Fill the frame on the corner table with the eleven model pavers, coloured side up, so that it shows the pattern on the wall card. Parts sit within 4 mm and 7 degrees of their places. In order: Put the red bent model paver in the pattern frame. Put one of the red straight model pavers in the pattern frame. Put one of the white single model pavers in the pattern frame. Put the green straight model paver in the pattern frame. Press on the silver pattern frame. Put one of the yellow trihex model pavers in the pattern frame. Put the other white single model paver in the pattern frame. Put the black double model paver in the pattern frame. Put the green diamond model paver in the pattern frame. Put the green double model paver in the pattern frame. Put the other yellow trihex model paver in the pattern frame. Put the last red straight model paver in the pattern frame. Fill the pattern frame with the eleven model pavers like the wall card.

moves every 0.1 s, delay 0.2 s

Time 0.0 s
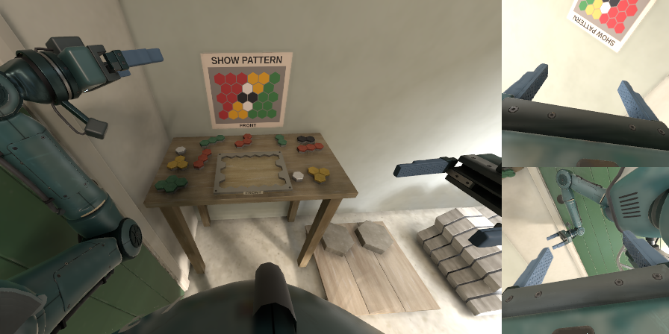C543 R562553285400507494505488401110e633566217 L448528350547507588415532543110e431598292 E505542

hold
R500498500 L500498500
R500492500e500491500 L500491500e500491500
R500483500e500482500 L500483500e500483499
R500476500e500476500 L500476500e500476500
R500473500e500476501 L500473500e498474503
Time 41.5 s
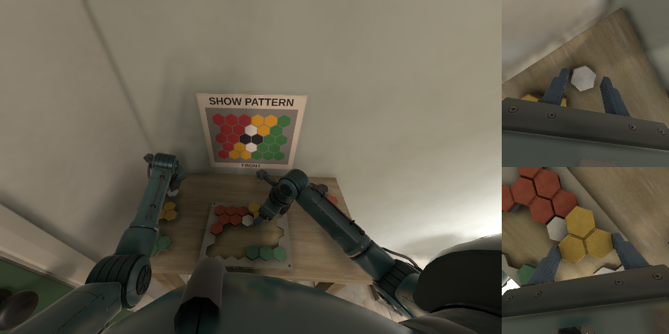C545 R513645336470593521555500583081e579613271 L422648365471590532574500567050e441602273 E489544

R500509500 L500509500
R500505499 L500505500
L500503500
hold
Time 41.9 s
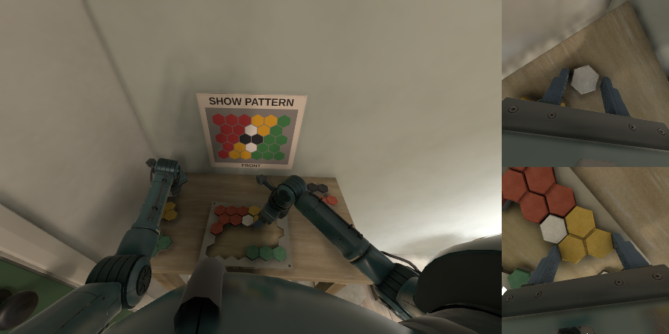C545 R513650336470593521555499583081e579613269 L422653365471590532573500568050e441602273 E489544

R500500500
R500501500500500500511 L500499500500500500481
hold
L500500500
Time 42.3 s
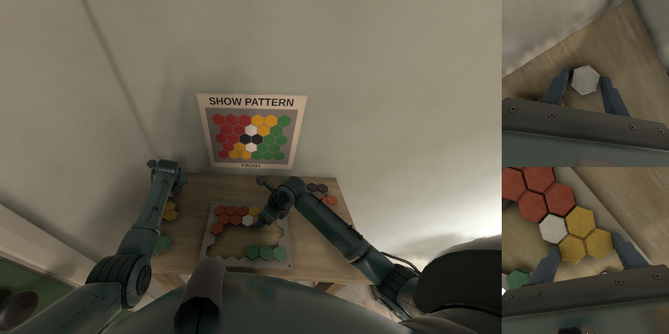C545 R513651336470593521555499583081e579613269 L422654365471590532573500568050e441602273 E489544

hold
R500498500 L500498500500500500490
R500487500 L500488500500500500490
R501477501500501500500 L501476500500501500500
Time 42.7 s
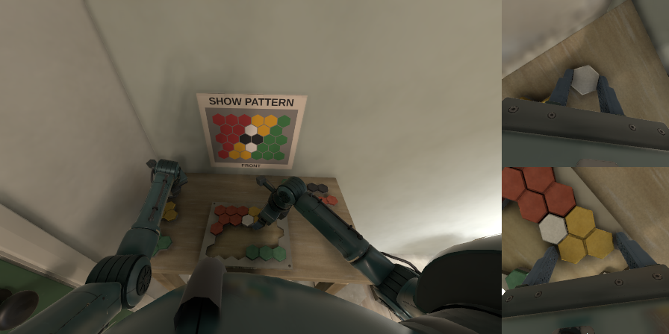C545 R513651336470593521555499583092e579613269 L422653365471590532573500568039e441602273 E489544

R505478503500505500500 L507473496500504500500
R511486506500510500500 L515478491500507500500
R522493513500514500500 L528486482500510500500
R531496519500517500500 L539491474500512500500
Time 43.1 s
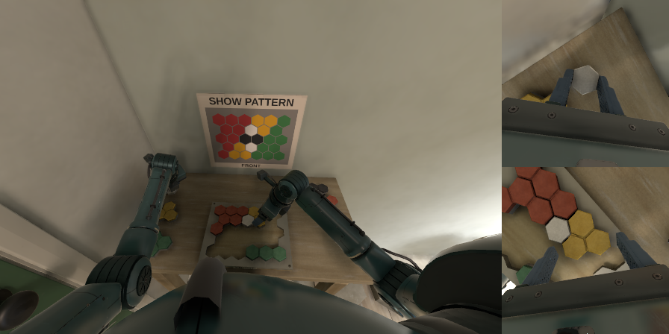C545 R513644337470593522558499582092e579613271 L423646364472590533575499566039e441602272 E489544

R537498522500519501500 L547496469499513500500
R538500523500520501500 L550499468499513500500
R539501523500520500500 L550501468500513500500e508516470
R539500523501519500500 L550501467500513500500e500514472
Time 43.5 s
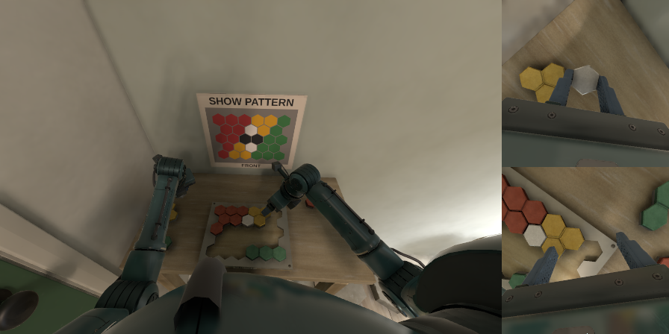C545 R525641343475593529575499566092e582612270 L437641355477590537585499553039e447610262 E489544

R539500523501519500500 L548501467500513500500e495511476
R539500523501519500500 L549501467500513500500e496509479
R539500524501519500500 L549501468500514500500e496507482
R538500523501519500500 L550501468500514500500e499506484
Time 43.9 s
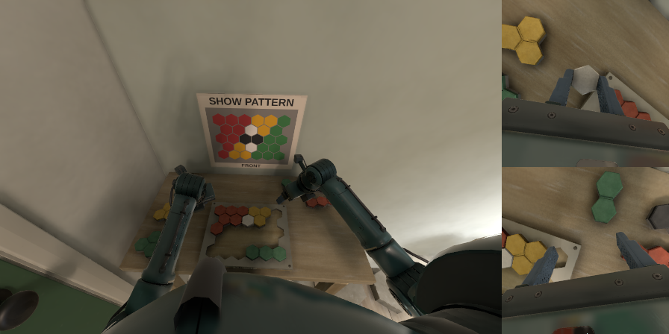C545 R541642353484592535590500543092e585611270 L458641341484590541593500537039e448616251 E489544

R538500523501519500500 L549501468499513500500e496504489
R538501523501519500500 L549502468499513500500e494502494
R537502523501519500500 L547502469500513500500e494501497
R535504521500519499500 L544504471500513500500e495500499
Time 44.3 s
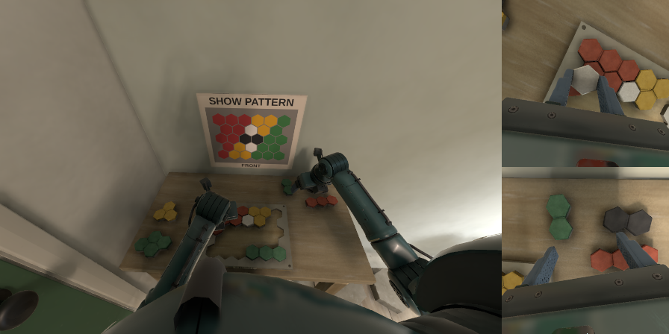C545 R557642362494592539599500517092e586610272 L478641327492590543598500518039e447618244 E489544

R526507516500516499500 L534506478500511499500e497500499
R516510510501512500500 L521506487500509499500
R507507504501507500500 L509505494
L503502498500502500500
